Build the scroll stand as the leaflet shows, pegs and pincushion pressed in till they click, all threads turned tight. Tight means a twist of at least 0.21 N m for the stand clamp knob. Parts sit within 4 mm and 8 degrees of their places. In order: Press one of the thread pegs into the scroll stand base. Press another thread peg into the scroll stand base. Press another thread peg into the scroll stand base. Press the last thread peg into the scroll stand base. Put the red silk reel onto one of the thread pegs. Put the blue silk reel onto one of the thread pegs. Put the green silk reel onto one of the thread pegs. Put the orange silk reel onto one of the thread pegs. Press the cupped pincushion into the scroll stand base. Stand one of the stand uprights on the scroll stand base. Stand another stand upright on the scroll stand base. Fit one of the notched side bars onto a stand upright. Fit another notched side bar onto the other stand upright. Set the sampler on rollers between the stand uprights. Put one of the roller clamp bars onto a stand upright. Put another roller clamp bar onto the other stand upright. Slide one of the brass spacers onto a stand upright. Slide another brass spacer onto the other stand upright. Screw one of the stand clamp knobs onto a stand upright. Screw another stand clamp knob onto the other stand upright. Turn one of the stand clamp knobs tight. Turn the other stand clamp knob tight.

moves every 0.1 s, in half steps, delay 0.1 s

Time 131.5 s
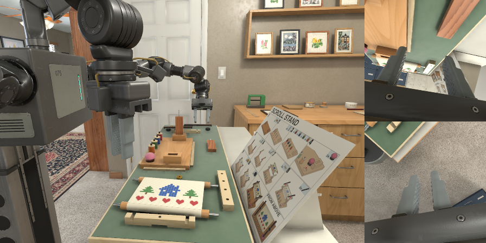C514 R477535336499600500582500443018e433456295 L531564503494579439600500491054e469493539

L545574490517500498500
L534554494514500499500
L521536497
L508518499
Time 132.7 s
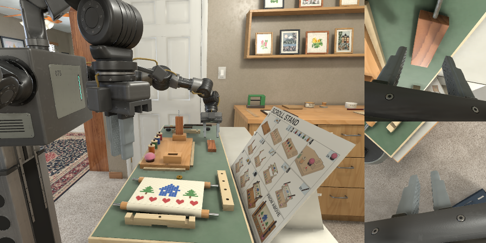C514 R477535336499600500582500443018e433456295 L542582500495587450600500491054e477506518

L500546500
L502534501
L500522500
hold
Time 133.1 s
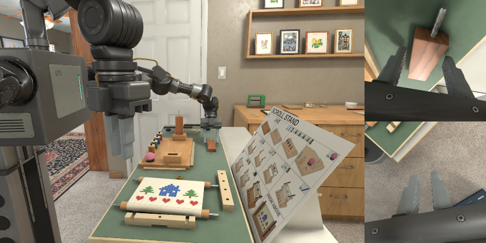C514 R477535336499600500582501443018e433456295 L542590500496587451600500492054e477512517

hold
hold
L500500500500500500460
L500500500500500500460
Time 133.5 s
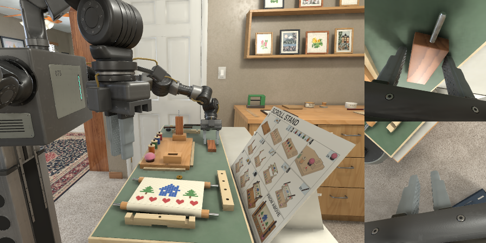C514 R477535336499600500582500443018e433456295 L542592500496587451600499492054e477514517

L500500500500500500460
L500500500500500500490
L500500500500500500490
L499500502500500500490
hold
hold
L500500500
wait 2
L498478499498502499500
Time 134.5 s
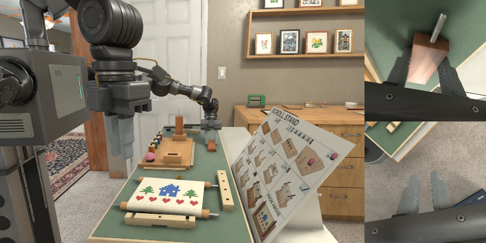C514 R477535336499600500582500443018e433456295 L542592500496587451600500492039e477514517

L497460495498506496500
L490454487496518489500
L483464480494528485500
L481468476493532484500
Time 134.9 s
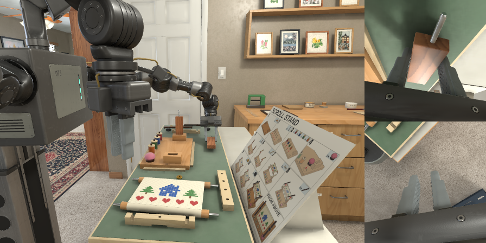C514 R477535336499600500582501443018e433456295 L541586499497586450599496486039e477507521

L482470475491532482500
L479470475491532480500
L481468476491532480500
L481468476491532480500
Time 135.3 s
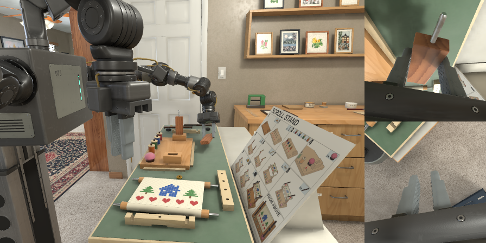C514 R477535336499600500582501443018e433456295 L537580494496584446592482465039e474500529

L482470475491530480500
L479472475491530480500
L481470476491530480500
L481470476492530478500
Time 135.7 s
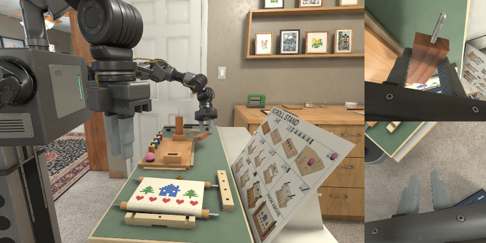C514 R477535336499600500582501443018e433456295 L533574489496581442578466447039e471495536

L481470476492530478500
L479470475491530477500
L482472475491530477500
L481470476491530477500
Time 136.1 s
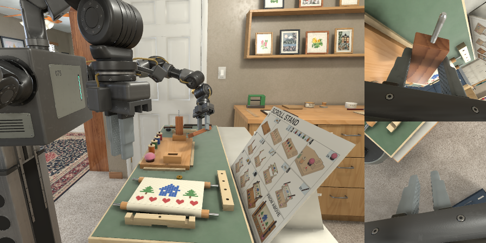C514 R477535336499600500582501443018e433456295 L529567484496579438558452434039e468491540

L481470476492530478500
L481470476491530477500
L482470475491528477500
L479470475491528477500
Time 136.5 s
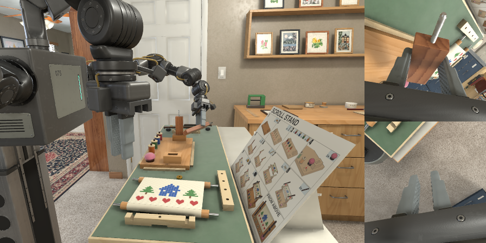C514 R477535336499600500582501443018e433456295 L525561479495576435534440428039e466488543

L481472476492528475500e489478509
L481474476491528474500
L481478476492526475500
L482480475492526475500
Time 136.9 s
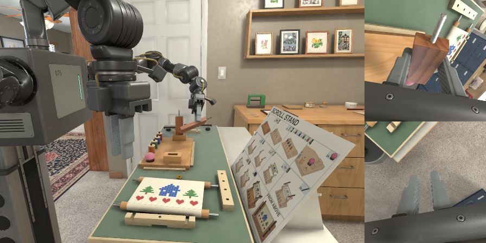C514 R477535336499600500582500443018e433456295 L521556474495572431507432427039e464484545

L482484475491528474500
L481490476491528474500
L481494476491526474500
L481496476491524474500
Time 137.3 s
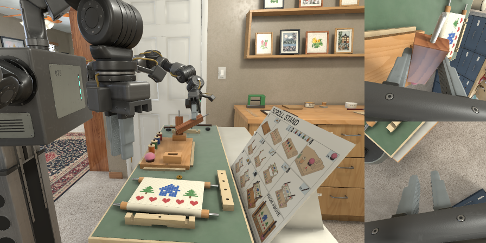C514 R477535336499600500582501443018e433456295 L517553468494569428480429433039e463483547

L481498476491526474500
L481498476491526474500
L479498475491524474500
L481498476492524472500
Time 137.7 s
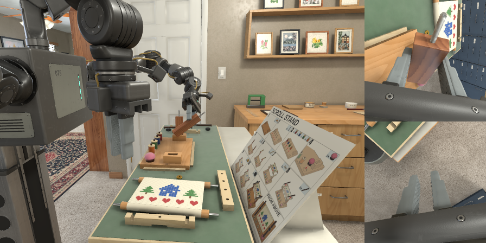C514 R477535336499600500582500443018e433456295 L513552463494565425455431444039e462483548

L481498476492524472500
L481498476490524471500
L481500476490522471500
L481498476490522471500
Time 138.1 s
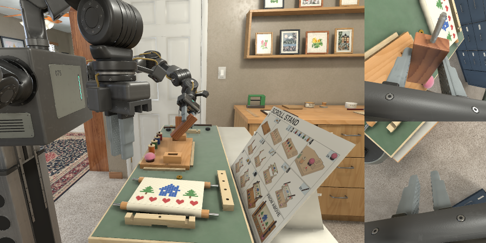C514 R477535336499600500582500443018e433456295 L509552458493562422433439458039e462484548

L481498476490524471500e502494494
L481498476492524470500e502494494
L481498476492522470500
L481496476490520471500
